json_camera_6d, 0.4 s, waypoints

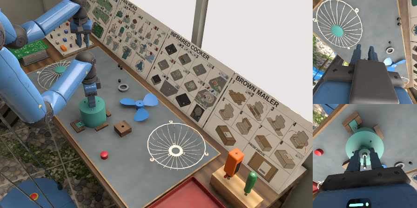R -282 -11 1444, -3 71 70, -28 -68 68, 30. L -352 -291 1605, -3 72 69, 100 4 0, 24. Base. Camera 1131, 3 -72 -70
{"right": {"position": [-0.282, -0.011, 1.444], "rotation": [-0.959, 0.178, -0.222, -0.283, -0.678, 0.679], "gripper": 0.030}, "left": {"position": [-0.352, -0.291, 1.605], "rotation": [0.026, -0.689, 0.724, 0.999, 0.041, 0.003], "gripper": 0.024}, "base": [0.000, 0.000, 0.000]}

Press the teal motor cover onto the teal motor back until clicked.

{"right": {"position": [-0.283, -0.011, 1.445], "rotation": [-0.959, 0.178, -0.222, -0.283, -0.678, 0.679], "gripper": 0.042}, "left": {"position": [-0.351, -0.291, 1.607], "rotation": [0.026, -0.688, 0.725, 0.999, 0.041, 0.003], "gripper": 0.024}, "base": [0.000, 0.000, 0.000]}
